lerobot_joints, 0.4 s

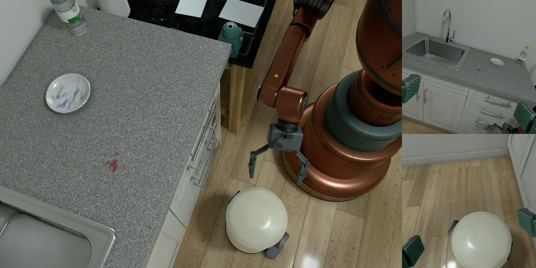R joints -21 12 3 106 -153 43 -24, 437 -278 699, 68 9 -72, 20 -98 6, 138. L joints 68 50 -38 82 -55 61 -50, 624 10 1321, 12 -93 -35, -99 -11 -4, 138. Torso joints 461. Camera 754 -343 1747, -34 -19 -92, -34 94 -6
{"right_j1.pos": -20.8, "right_j2.pos": 12.5, "right_j3.pos": 2.8, "right_j4.pos": 106.4, "right_j5.pos": -152.8, "right_j6.pos": 42.7, "right_j7.pos": -24.5, "right_grip.pos": 100, "left_j1.pos": 67.9, "left_j2.pos": 50.4, "left_j3.pos": -38.2, "left_j4.pos": 81.6, "left_j5.pos": -55.2, "left_j6.pos": 60.8, "left_j7.pos": -50.5, "left_grip.pos": 100, "t1.pos": 460.8}

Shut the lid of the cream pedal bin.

{"done": true}
